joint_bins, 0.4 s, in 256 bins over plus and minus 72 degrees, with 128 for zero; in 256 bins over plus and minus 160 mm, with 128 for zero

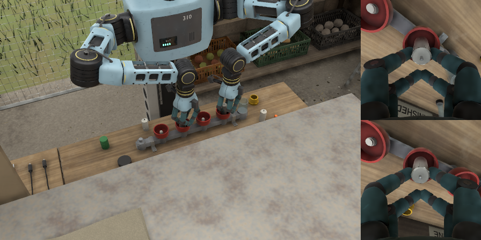R joints 101 33 -106 121 -88 76 151, 362 -68 895, 0 0 -100, -43 90 0, 17, tips 18 -17 130, 19 16 131, -19 5 127, -19 -5 127. L joints 104 40 -111 125 -88 74 -151, 362 105 889, 0 0 -100, -59 80 0, 17, tips 18 17 130, 19 -16 131, -19 -4 126, -19 6 127. Torso joints 662. Base. Camera 1195 -384 1783, -67 24 -70, 36 93 -3

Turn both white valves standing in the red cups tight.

128 128 128 128 128 128 129 5 128 118 133 128 141 138 128 137 135 128 120 134 128 128 128 128 128 128 126 5 128 137 133 128 115 138 128 119 135 128 137 135 128 128 128 128
